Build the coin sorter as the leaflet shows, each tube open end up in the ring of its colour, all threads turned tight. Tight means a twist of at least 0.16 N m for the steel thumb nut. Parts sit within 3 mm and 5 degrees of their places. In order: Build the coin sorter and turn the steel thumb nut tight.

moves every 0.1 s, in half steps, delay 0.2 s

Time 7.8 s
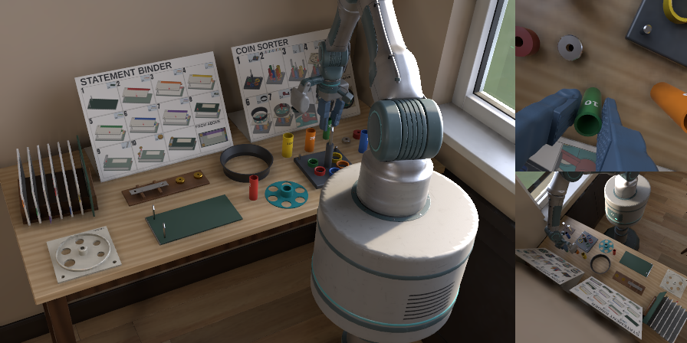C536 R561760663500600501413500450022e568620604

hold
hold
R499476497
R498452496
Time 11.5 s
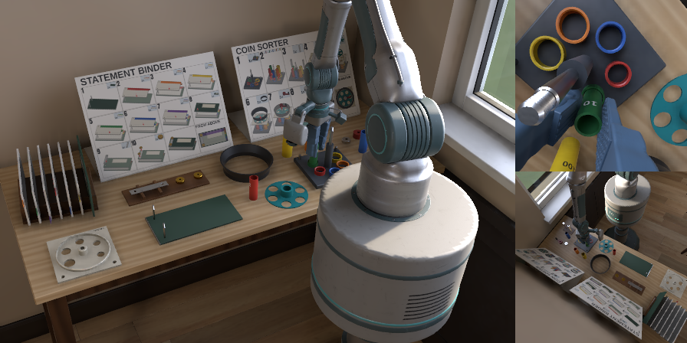C536 R547755620499600500439500421022e556601589

hold
R500498500
hold
hold
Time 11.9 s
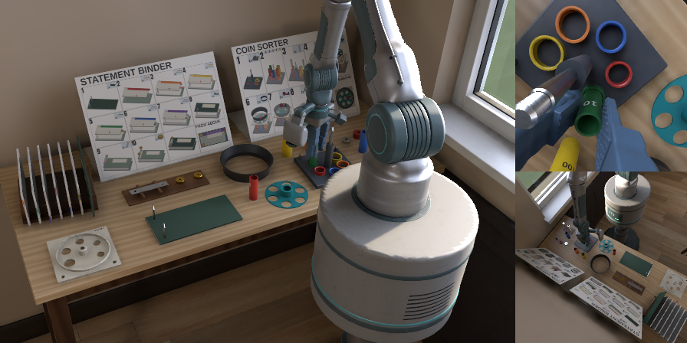C536 R547756620499600501439500420022e556601589

R500498497
R500498497502500499513
hold
R500498497500500500500
hold
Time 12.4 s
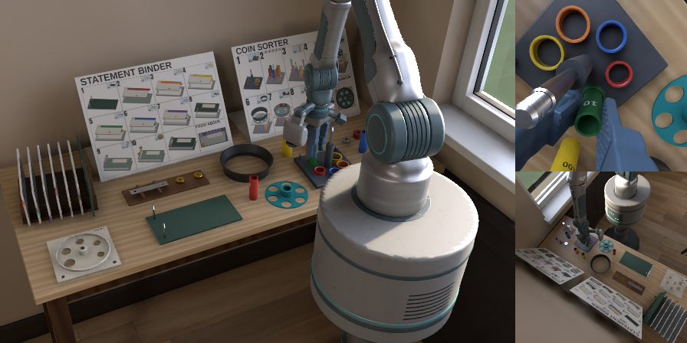C536 R547756620499600501439501421022e556601589

hold
R499496496
R499488496498500501500
R498470497
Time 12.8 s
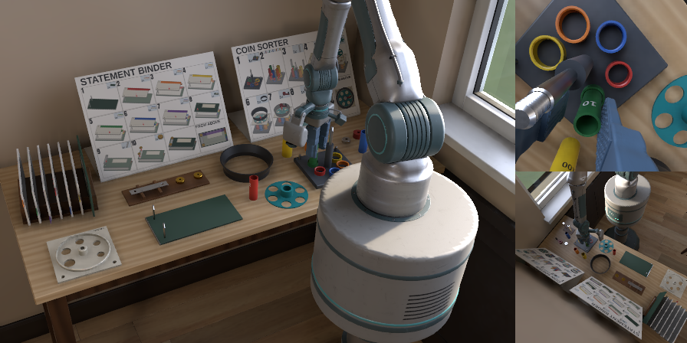C536 R547756620500600501439501420035e556601589

R495450494500500500512
R481434482500504500500
R460434467500510500500
R434456448500516500500
